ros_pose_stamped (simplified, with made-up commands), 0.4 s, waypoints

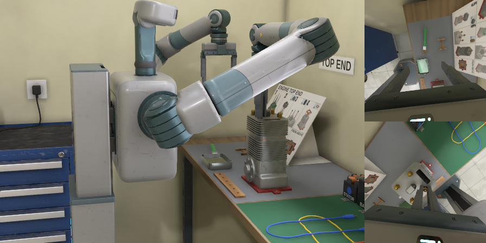R 450 65 1115, 0 0 -100, -80 -60 0, 13. L 421 433 1165, 0 0 -100, 100 -2 0, 108. Base. Camera -190 -1444 1428, 23 95 -21, 97 -24 0
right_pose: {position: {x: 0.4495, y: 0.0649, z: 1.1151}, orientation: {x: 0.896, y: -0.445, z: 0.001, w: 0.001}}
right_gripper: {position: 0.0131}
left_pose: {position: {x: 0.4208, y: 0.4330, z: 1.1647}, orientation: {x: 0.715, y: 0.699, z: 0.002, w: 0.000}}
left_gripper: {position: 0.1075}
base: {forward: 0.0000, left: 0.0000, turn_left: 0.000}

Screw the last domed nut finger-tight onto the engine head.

right_pose: {position: {x: 0.4487, y: 0.0671, z: 1.1152}, orientation: {x: 0.523, y: -0.852, z: -0.001, w: -0.002}}
right_gripper: {position: 0.0001}
left_pose: {position: {x: 0.4208, y: 0.4338, z: 1.1645}, orientation: {x: 0.715, y: 0.700, z: 0.002, w: 0.000}}
base: {forward: 0.0001, left: 0.0001, turn_left: 0.000}
